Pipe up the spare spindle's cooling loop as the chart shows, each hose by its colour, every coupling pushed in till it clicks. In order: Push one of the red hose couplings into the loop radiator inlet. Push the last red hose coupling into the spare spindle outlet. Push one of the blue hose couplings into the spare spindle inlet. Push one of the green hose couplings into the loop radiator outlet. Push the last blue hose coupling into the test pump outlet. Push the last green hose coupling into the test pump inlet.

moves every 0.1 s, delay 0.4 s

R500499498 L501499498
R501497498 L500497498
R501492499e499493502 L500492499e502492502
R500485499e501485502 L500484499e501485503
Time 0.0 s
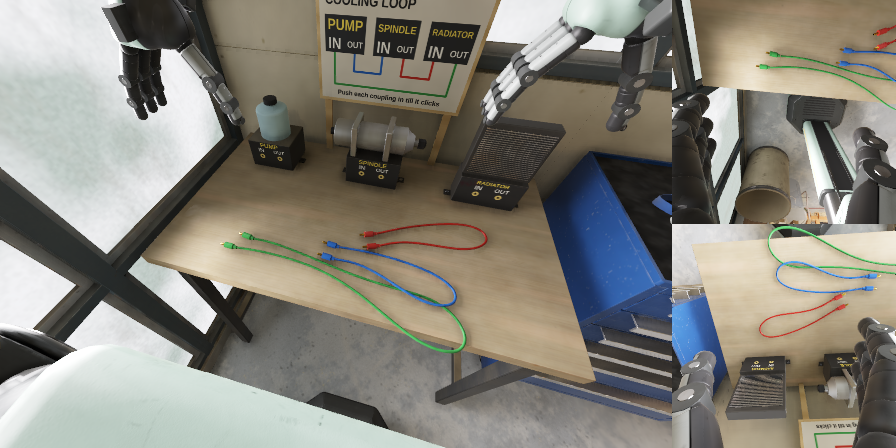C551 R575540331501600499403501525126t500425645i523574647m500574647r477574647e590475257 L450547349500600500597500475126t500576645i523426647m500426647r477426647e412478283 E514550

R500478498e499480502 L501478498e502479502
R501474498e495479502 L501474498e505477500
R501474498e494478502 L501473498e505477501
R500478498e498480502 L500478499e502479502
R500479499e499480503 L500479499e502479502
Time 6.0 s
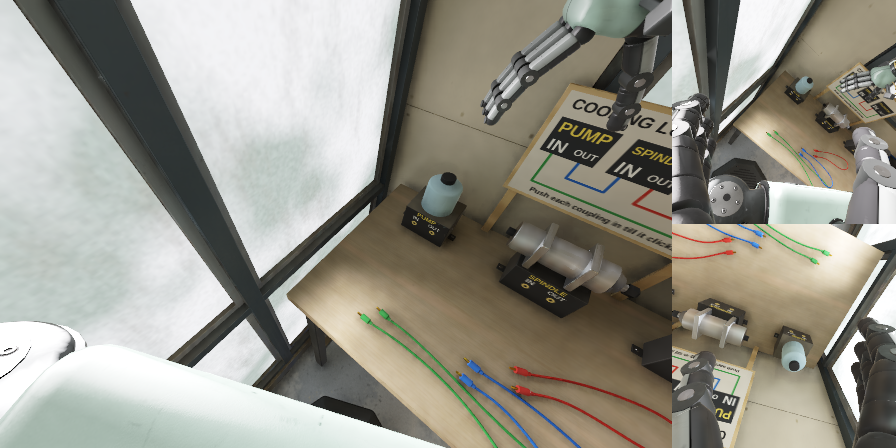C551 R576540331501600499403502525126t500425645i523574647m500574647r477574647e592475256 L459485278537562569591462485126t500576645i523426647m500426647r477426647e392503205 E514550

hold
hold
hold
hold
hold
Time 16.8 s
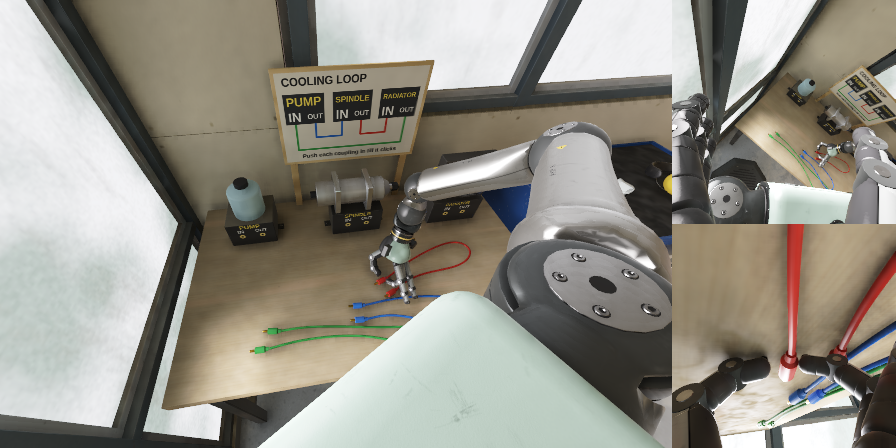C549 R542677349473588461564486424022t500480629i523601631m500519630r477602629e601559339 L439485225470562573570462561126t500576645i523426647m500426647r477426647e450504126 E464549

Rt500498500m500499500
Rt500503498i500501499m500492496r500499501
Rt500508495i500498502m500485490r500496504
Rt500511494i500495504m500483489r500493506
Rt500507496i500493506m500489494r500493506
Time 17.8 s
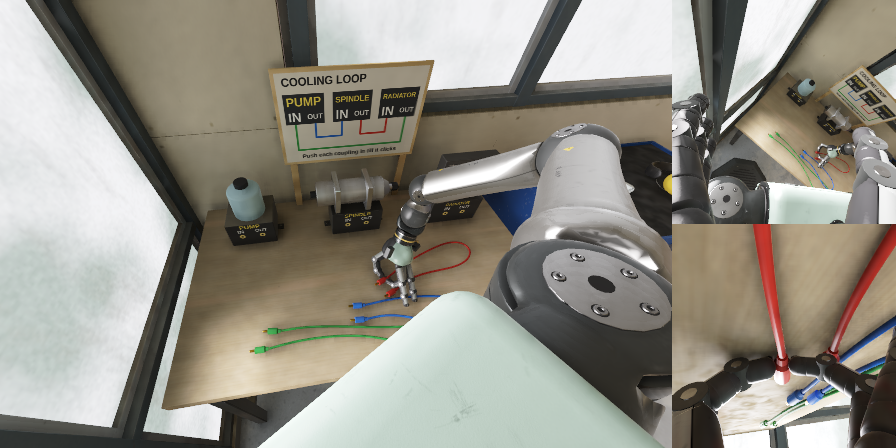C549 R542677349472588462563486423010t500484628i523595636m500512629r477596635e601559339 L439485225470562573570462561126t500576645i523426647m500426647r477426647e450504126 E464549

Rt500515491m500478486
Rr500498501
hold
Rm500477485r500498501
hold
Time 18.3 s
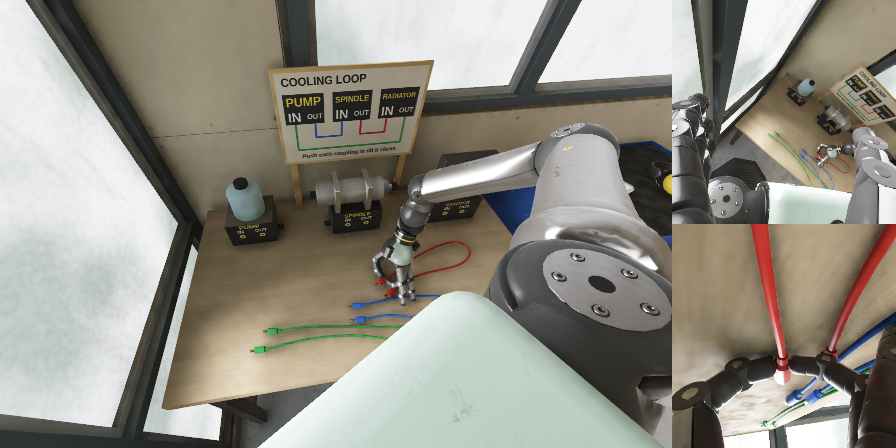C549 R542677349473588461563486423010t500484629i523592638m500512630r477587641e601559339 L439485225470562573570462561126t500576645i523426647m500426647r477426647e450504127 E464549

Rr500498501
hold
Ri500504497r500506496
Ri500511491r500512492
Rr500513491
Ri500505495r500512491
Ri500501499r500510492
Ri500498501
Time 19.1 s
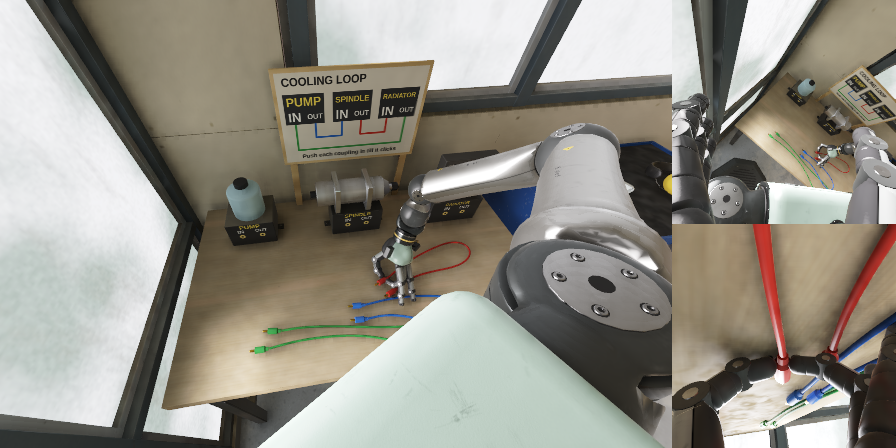C549 R542677349473588462562486423010t500485629i523596635m500512630r477589639e601559339 L439485225470562573570462561126t500576645i523426647m500426647r477426647e450504127 E464549

Ri500496504
hold
hold
hold
R499492503
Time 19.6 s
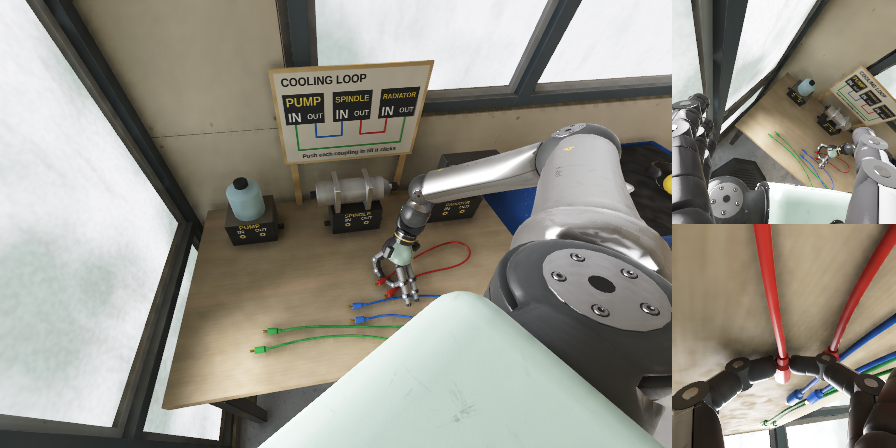C549 R542677349472588462563486423010t500485629i523600632m500512630r477603628e601559339 L439485225470562573570462561126t500576645i523426647m500426647r477426647e450504127 E464549

R499484506500501499500
R501481508499506499500
R503483508499512500500
R506483512500518500500
R510481517501524499500
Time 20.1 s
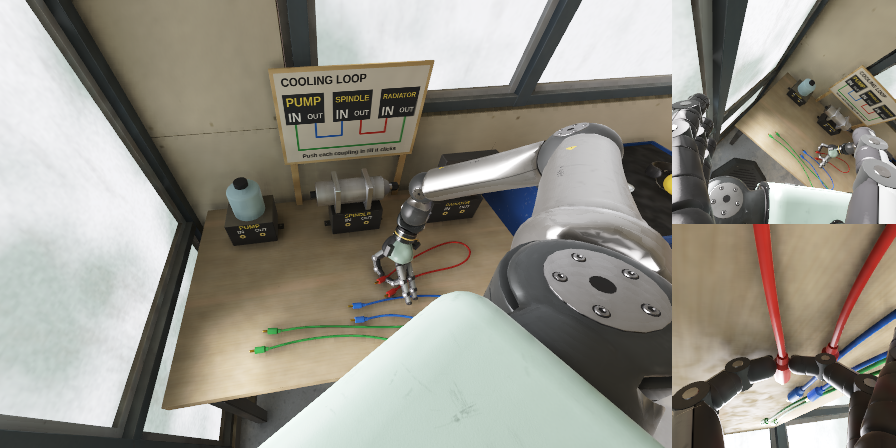C549 R542673350472588462562486423009t500484629i523597634m500511631r477604628e602558338 L439485225470562573570462561126t500576645i523426647m500426647r477426647e450504126 E464549

R515482524500530499500
R520485529500534500500
R524490531500537500500
R528493530500537499500
R531495527500537499500
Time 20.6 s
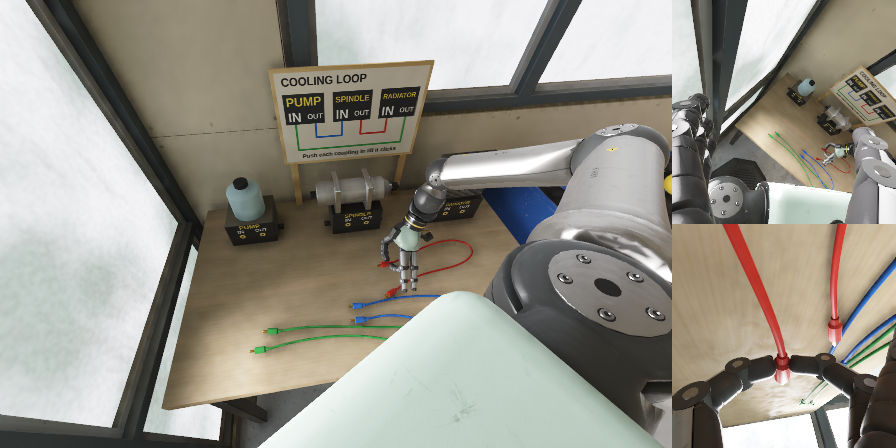C549 R546664360461589475528485405009t500484629i523597634m500511631r477604628e612555330 L439485225470562573570462561126t500576645i523426647m500426647r477426647e450504126 E464549

R534496522500538500500e519499473
R537497517500538500500e519501470
R539498513500537499500
R539499509500536499500
R540500507500535499500
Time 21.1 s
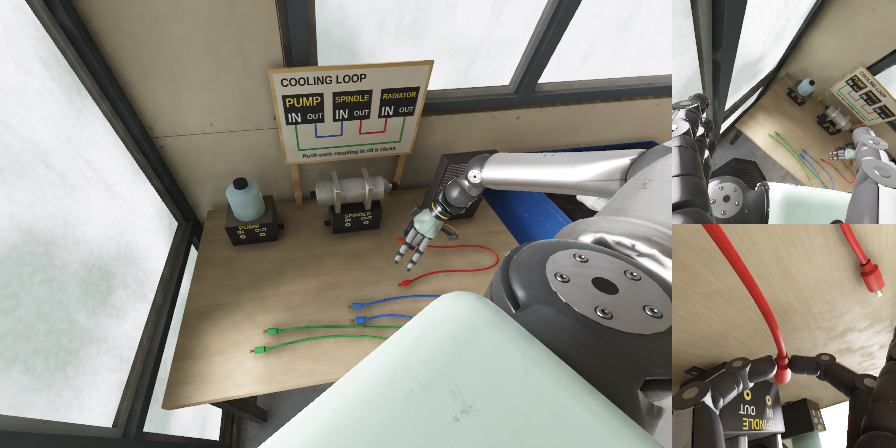C549 R562661376455589505459485410009t500484629i523597634m500511631r477604628e623553316 L439485225470562573570462561126t500576645i523426647m500426647r477426647e449504126 E464549

R544500507499527500500
R549500509499521500500e507503485
R547503513500517499500
R540507517500513499500
R527512519499508500500
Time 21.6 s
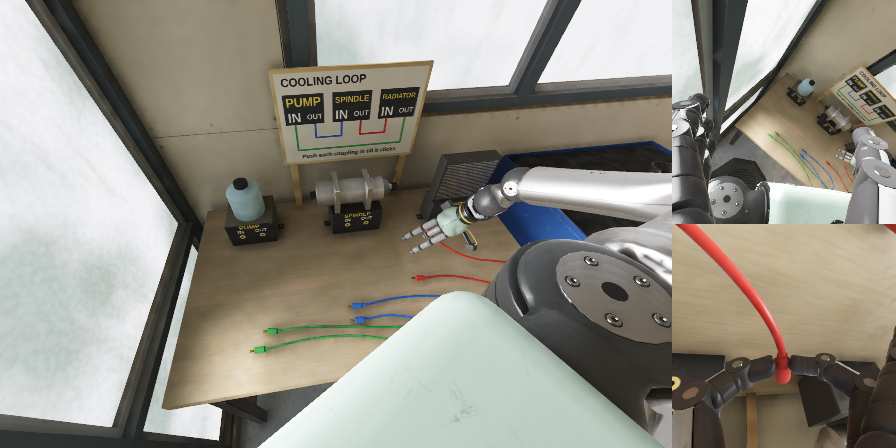C549 R585661383468590530413485452009t500484629i523597634m500511631r477604628e630553303 L439485225470562573570462561126t500576645i523426647m500426647r477426647e449504127 E464549

R514514520500505500500
R505513518
R500510513e490500520
R499505506500500499500e493497513
hold
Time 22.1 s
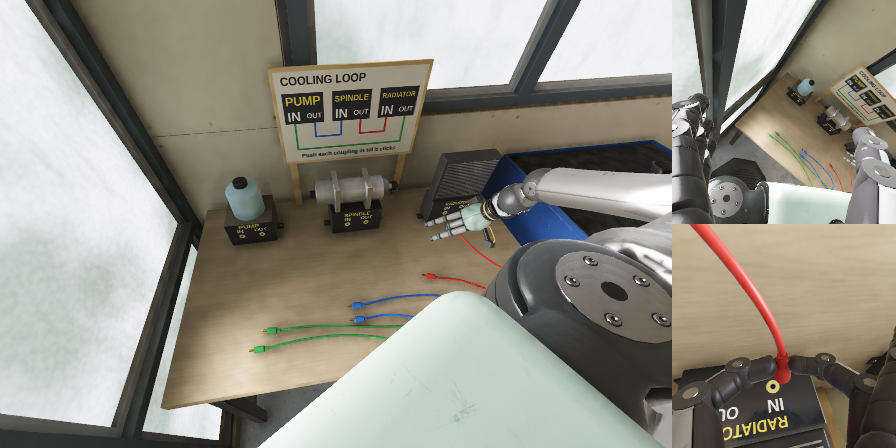C549 R603665392475590535405484473009t500484629i523597634m500511631r477604628e628554306 L439484225470562573570462561126t500576645i523426647m500426647r477426647e450504127 E464549

hold
R499498499
hold
R498498502499501500500
R497498503
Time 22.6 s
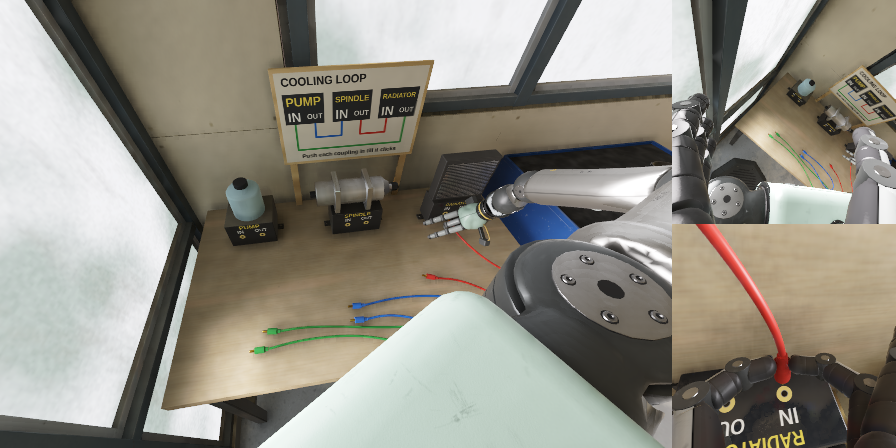C549 R604669396476590535405485473009t500484629i523597634m500511631r477604628e626554312 L439485225470562573570462561126t500576645i523426647m500426647r477426647e449504126 E464549

R497497504499501500500
R498497504499502499500
R497497504498502499500
R497498504
R497498505498501500500
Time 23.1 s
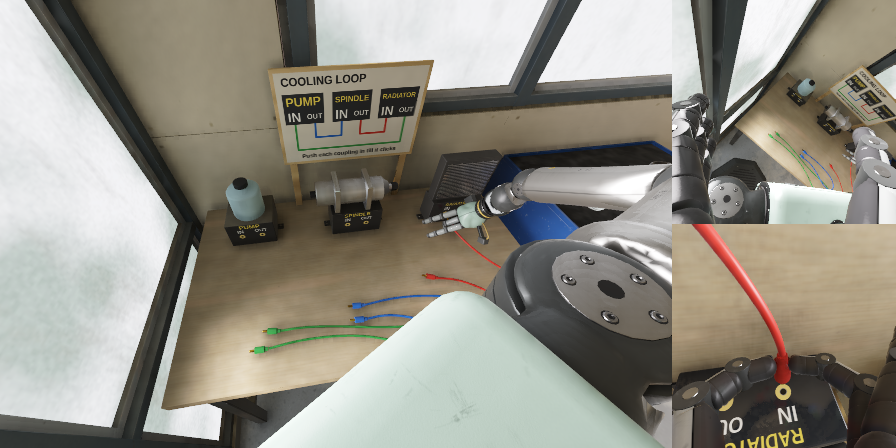C549 R603669397476591534405485475009t500484629i523597634m500511631r477604628e625554313 L439485225470562573570462561126t500576645i523426647m500426647r477426647e449504126 E464549

R498498504498502500500
R498498505
R498498505
R498498505
R499499504
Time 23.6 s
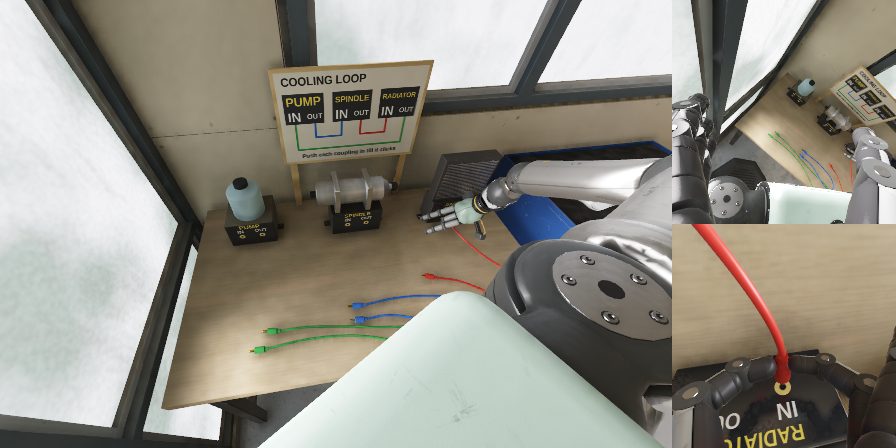C549 R602668400478592532404484478009t500484629i523597634m500511631r477604628e623554316 L439485225470562573570462561126t500576645i523426647m500426647r477426647e449504126 E464549

R498499505
R498498506
R498498507
R498498507
R498497508
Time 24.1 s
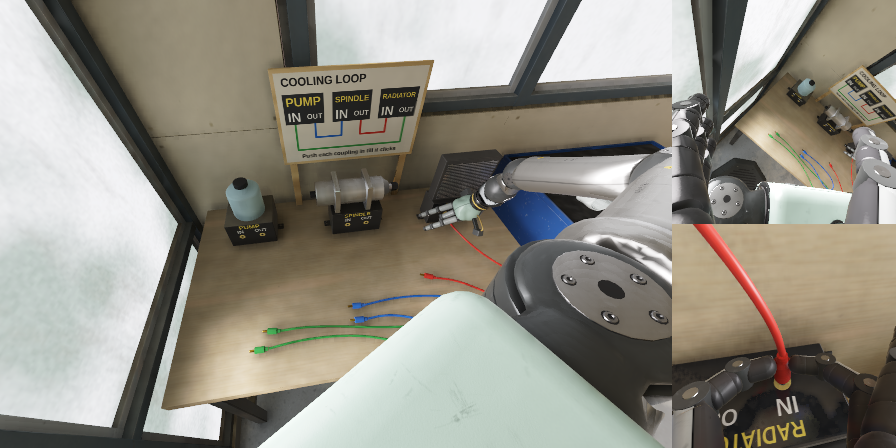C549 R602668402478592531404484478009t500484629i523597634m500511631r477604628e621554319 L439485225470562573570462561126t500576645i523426647m500426647r477426647e449504127 E464549

R497497510
R497497511
R496496512
R496496512
R496497512
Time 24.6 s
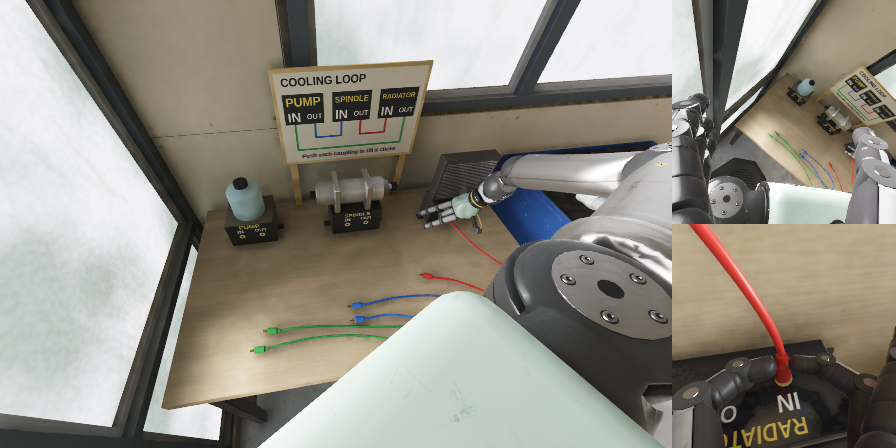C549 R602668405478593531404484479009t500484629i523597634m500511631r477604628e620555321 L439485225470562573570462561126t500576645i523426647m500426647r477426647e449504127 E464549

R496497510
hold
hold
R497497504
R498498500
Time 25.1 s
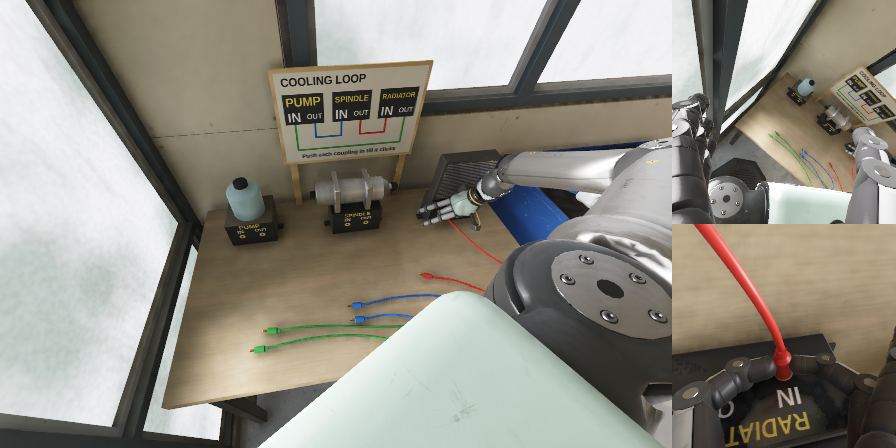C549 R602667407478593531404484479009t500484629i523597634m500512631r477604628e619555323 L439485225470562573570462561126t500576645i523426647m500426647r477426647e449504127 E464549

hold
hold
hold
hold
Rt500511493i500502498m500482489r500501499
Rt500504498i500501499m500493497
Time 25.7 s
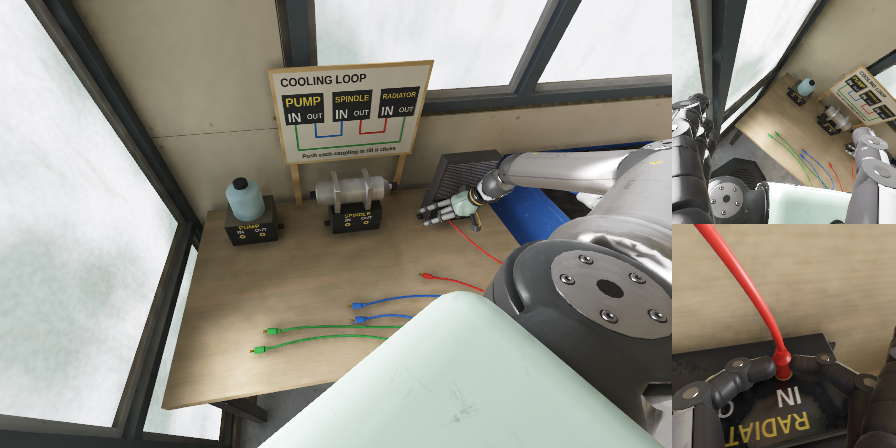C549 R602667406478592531404484479009t500484629i523597634m500511631r477604628e619555321 L439485225470562573570462561126t500576645i523426647m500426647r477426647e449504126 E464549

Rt500499500i500500501m500500501r500499500
Rm500501500
R498499501t500499500i500499501
Rt500499500m500502500r500503498
Rt500497500m500503500
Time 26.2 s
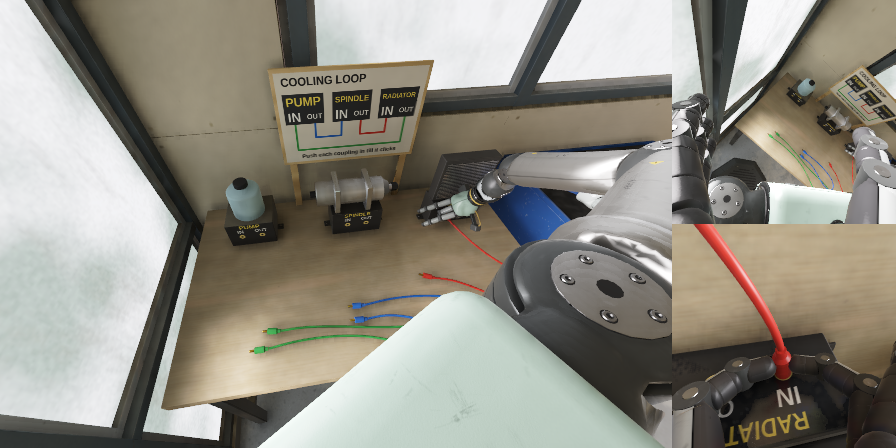C549 R602667406478592532404484479010t500484630i523598633m500511631r477603629e619555321 L439485225470562573570462561126t500576645i523426647m500426647r477426647e449504126 E464549

Rt500493500i500502498m500507500
Rt500493499i500504497m500506499r500501499
Rt500496499
Rt500501500
Rt500502500i500504496
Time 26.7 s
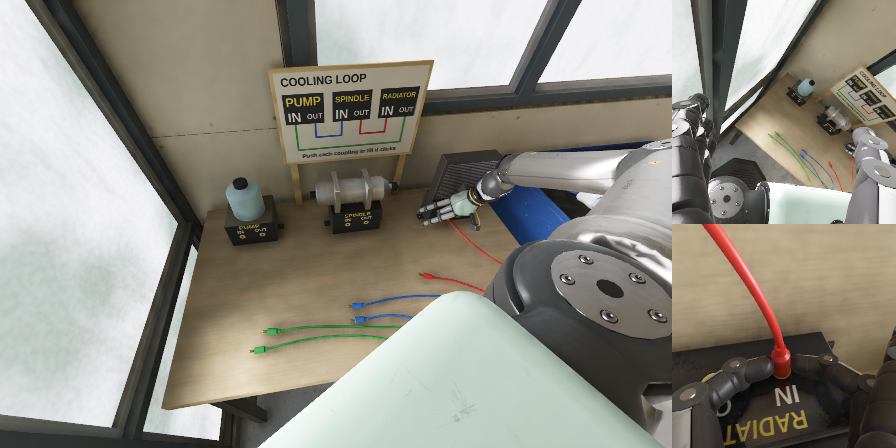C549 R601667406478592532404484478017t500480629i523597634m500515631r477603629e619555321 L439485225470562573570462561126t500576645i523426647m500426647r477426647e449504126 E464549

hold
Ri500504496
R500497499i500502498
R500491494
R500484489500499500500
R500480485501496500500i500502498
R498479482501491499500
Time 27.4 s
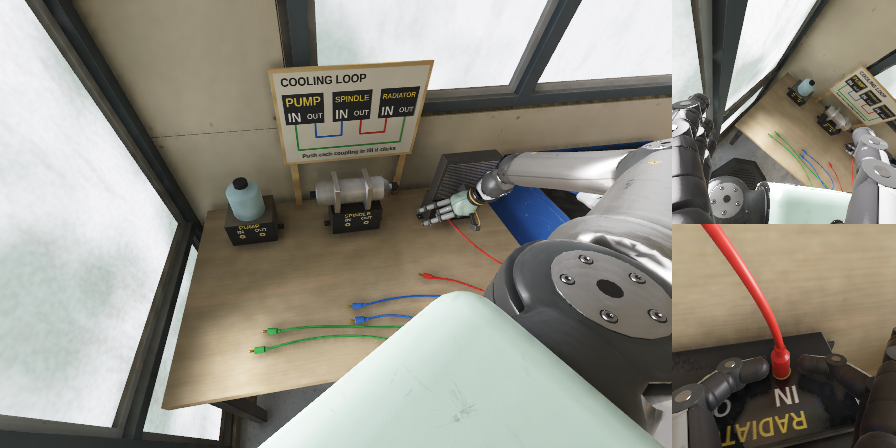C549 R601667406478592532404484478023t500478629i523598633m500519631r477603629e619555321 L439485225470562573570462561126t500576645i523426647m500426647r477426647e449504126 E464549

R494480474500485499500i500503497
R489482466500479498500
R481489457501473498500i500505496
R475495450502469498500
R472498446502467499500
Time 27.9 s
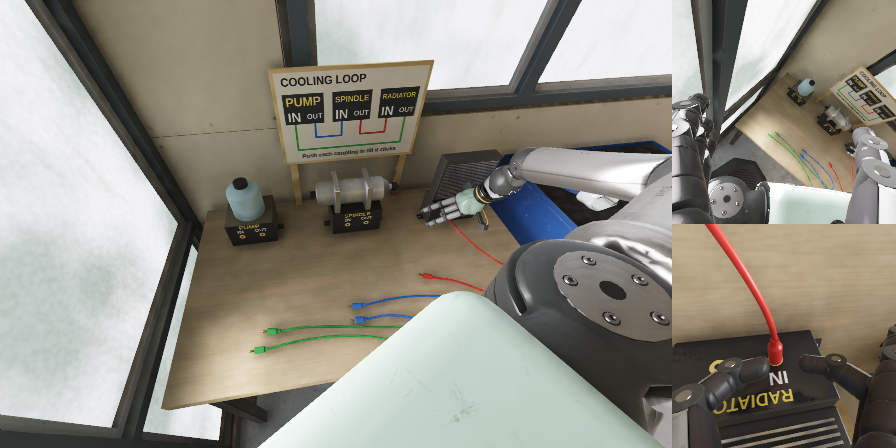C549 R601658399476592530406486469023t500478629i523595635m500519631r477603629e626553311 L439485225470562573570462561126t500576645i523426647m500426647r477426647e449504126 E464549

R471500445501466499500i500504496
R471502447501468499500i500504497e505494486
R473504451502470499500i500504496e504497488
R479513461502473500500i500504497
R485522473501478500500
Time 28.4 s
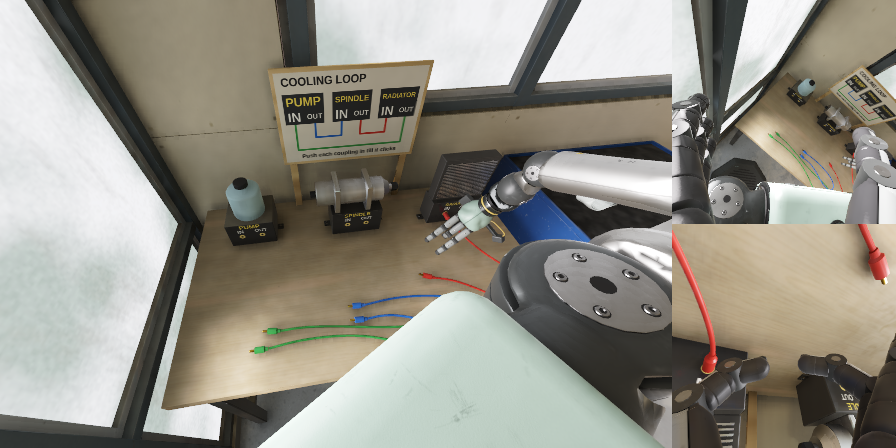C549 R589654373466592517436490424023t500478629i523599632m500519631r477603629e632548298 L439485225470562573570462561126t500576645i523426647m500426647r477426647e449504127 E464549

R490525484500483500500
R496523493500489500500
R498519498500495500500
R499515499
R499508500
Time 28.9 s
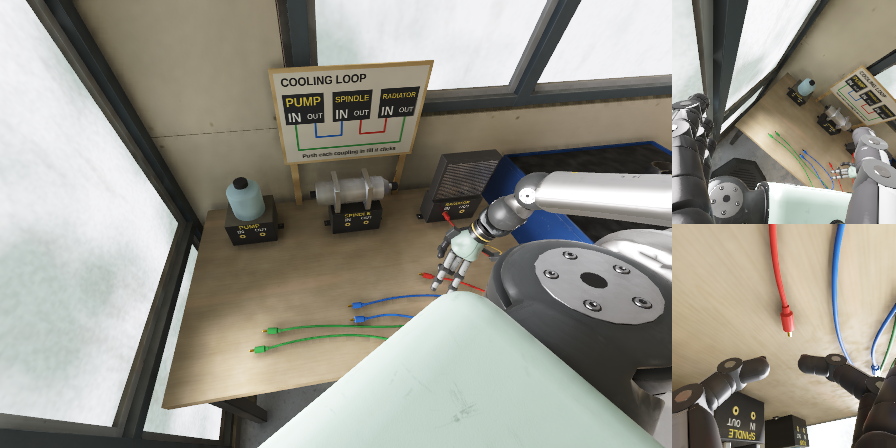C549 R578661352462593501481494402023t500478629i523603629m500519631r477603629e632547300 L439485225470562573570462561126t500576645i523426647m500426647r477426647e449504127 E464549

hold
R499499500501500500500
hold
hold
hold
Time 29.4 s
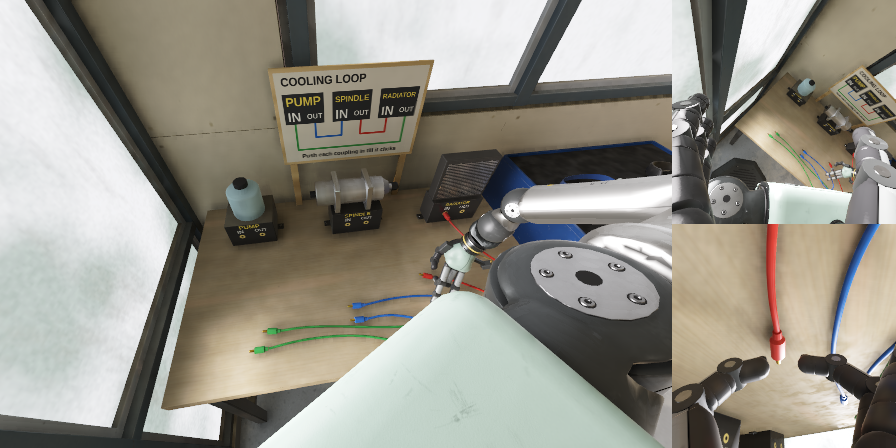C549 R577670351462593499488493401023t500478629i523602630m500519631r477603629e630548304 L439485225470562573570462561126t500576645i523426647m500426647r477426647e449504127 E464549

R499501499500499500500
R499502500499497500500
R499503500499496500500
R499504501500496500500
R499504501500496499500
R499503500500496499500
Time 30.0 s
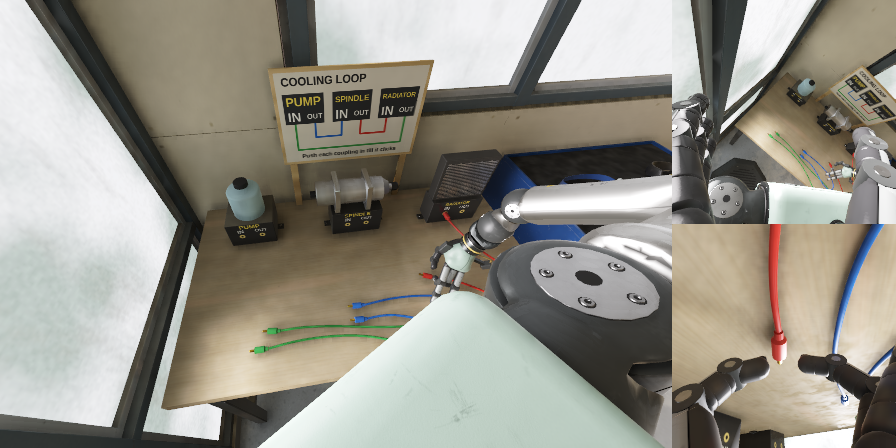C549 R577670351462592499489494401023t500478629i523602630m500519631r477603629e629549305 L439485225470562573570462561126t500576645i523426647m500426647r477426647e449504127 E464549

R499504499500497500500
R500504499
R500504499
R499504499
R498505500
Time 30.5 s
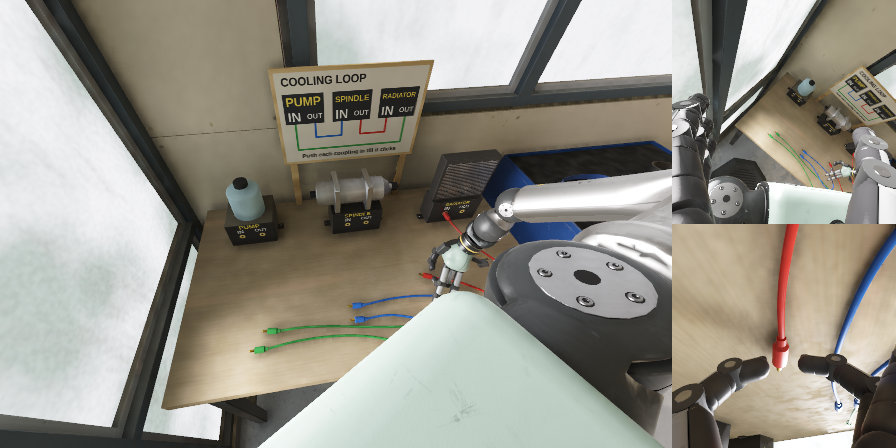C549 R577673351462593495496493400023t500478629i523602630m500519631r477603629e628550309 L439485225470562573570462561126t500576645i523426647m500426647r477426647e450504127 E464549

R499504500
R500503499
R500502499
R499502499
hold
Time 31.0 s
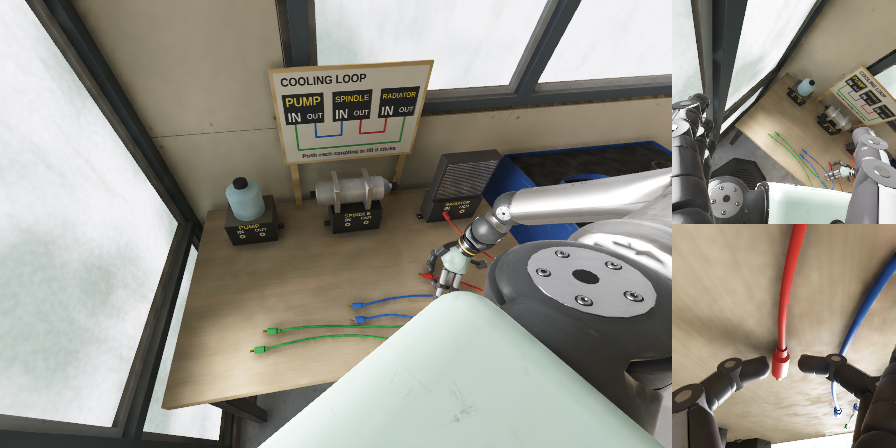C549 R577676351462592495497493400023t500478629i523602630m500519631r477603629e627550311 L439485225470562573570462561126t500576645i523426647m500426647r477426647e449504127 E464549

R499501500
R499502500
R499502499
R499499499
hold
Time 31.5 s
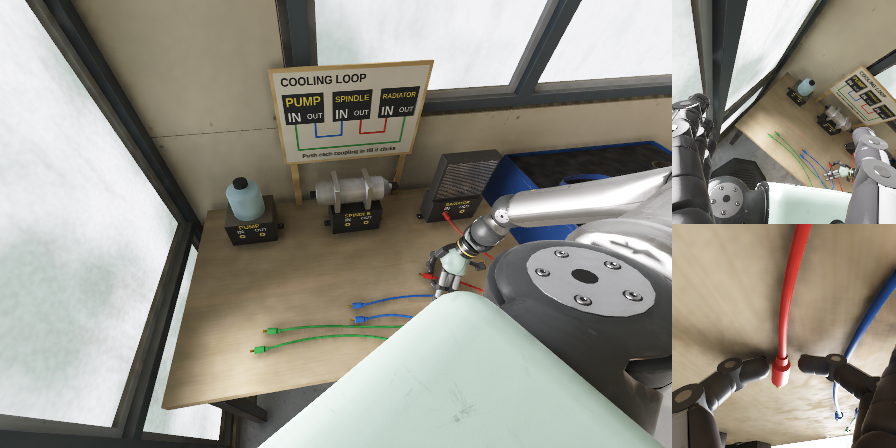C549 R577677351462592495497493400023t500478629i523602630m500519631r477603629e626551311 L439485225470562573570462561126t500576645i523426647m500426647r477426647e449504127 E464549

hold
Rt500500501
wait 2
R498499499
R497499499
R497499500
Rt500499501
hold
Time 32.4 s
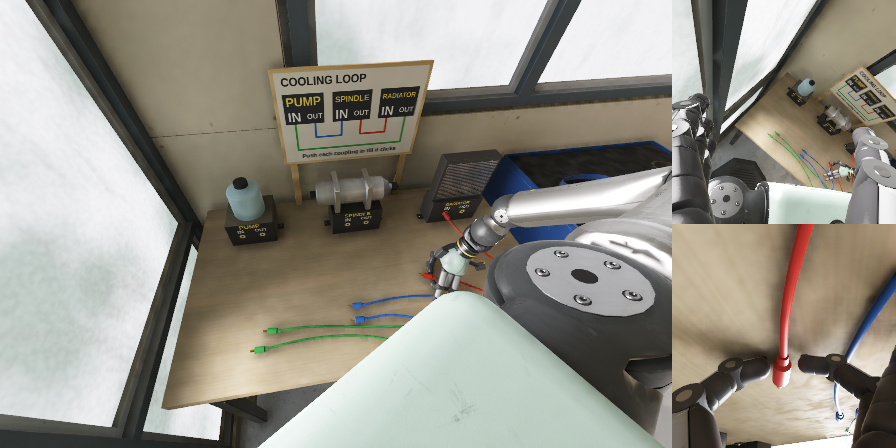C549 R577677351462592495497493400023t500479629i523602630m500519631r477603629e626551311 L439485225470562573570462561126t500576645i523426647m500426647r477426647e450504127 E464549

hold
R499500499t500503500i500501499m500497500
Rt500505500m500495500
R499501499m500495500
Rt500504500m500495500
Rt500503500m500495500
Rt500498500m500499500
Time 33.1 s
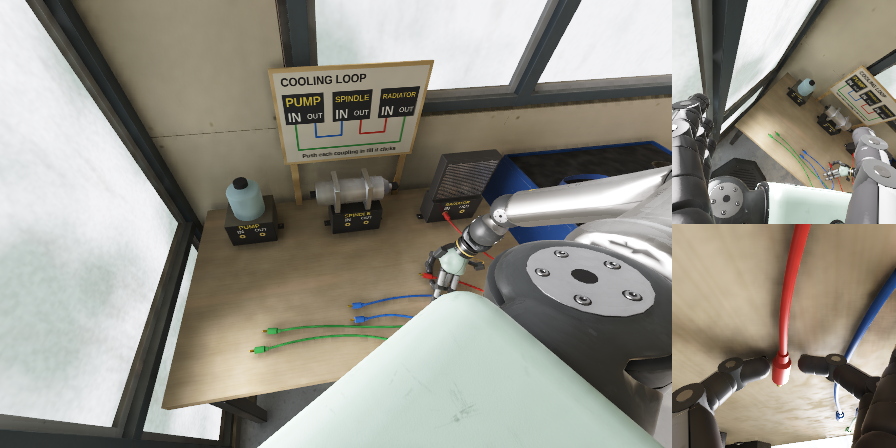C549 R577677351462592495497493400021t500480629i523601630m500518631r477603629e626551312 L439485225470562573570462561126t500576645i523426647m500426647r477426647e450504127 E464549

R500501499t500503497i500499500m500492495r500497503
Rt500509494i500497503m500484489r500494505
Rt500513492i500494505m500480486r500494505
Rt500512493i500492506m500482488r500494505
Rt500513493m500481489r500494505
